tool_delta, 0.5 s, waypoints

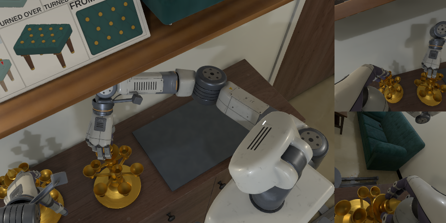R -177 1051 574, 0 100 0, -16 0 -99, 28, tips 15 26 125, 24 69 125, 6 68 126, -10 40 66, -22 39 60. L -268 830 335, 25 94 23, 68 0 -73, 96, tips 15 12 123, 21 -106 124, 4 -106 125, -13 -107 122, -28 -104 102. Base. Camera 1351, 1 83 56, 100 -1 0

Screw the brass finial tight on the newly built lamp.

R499500500500500470478t501521494i499490498m500489496r500500497l501501497 L499500500500500500500 B500500500
